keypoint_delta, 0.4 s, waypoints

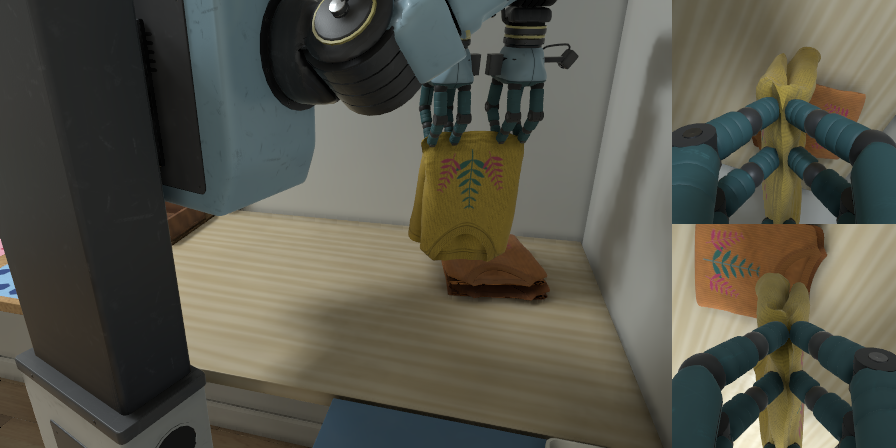R 281 168 797, -2 100 7, 16 7 -98, 0, tips 19 -5 132, 19 11 133, -19 10 132, -19 -7 131. L 167 167 781, -1 100 7, -16 -7 99, 0, tips 18 7 131, 19 -9 132, -19 -10 132, -19 9 132. Base. Camera 465, -1 38 93, 100 2 0

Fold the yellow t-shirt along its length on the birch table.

R500500500t500531477i500454462m500456464r500542464 L500500500501500495500499504t500470480i500545462m500543465r500456463 B520496395
